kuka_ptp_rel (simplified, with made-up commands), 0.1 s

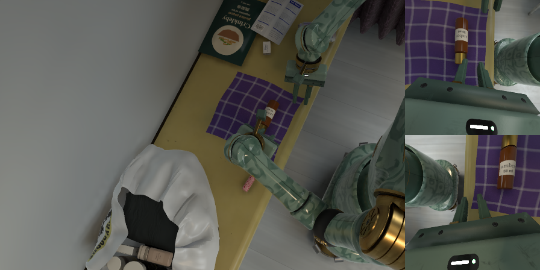R joints 68 43 -91 109 93 -62 152, 397 -89 698, -11 46 -88, 96 28 3, 22. L joints 22 0 -12 104 84 -133 154, 436 63 715, -5 -53 -85, -99 15 -4, 24. Torso joints 232. Base. Camera 267 389 1890, 27 -20 -94, -87 -47 -15

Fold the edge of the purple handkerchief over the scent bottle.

R: PTP_REL {A1 0.05, A2 0.01, A3 0.00, A4 0.08, A5 -0.02, A6 -0.04, A7 0.10}
L: PTP_REL {A1 -1.62, A2 1.52, A3 -0.31, A4 2.19, A5 1.04, A6 -1.44, A7 -0.64}
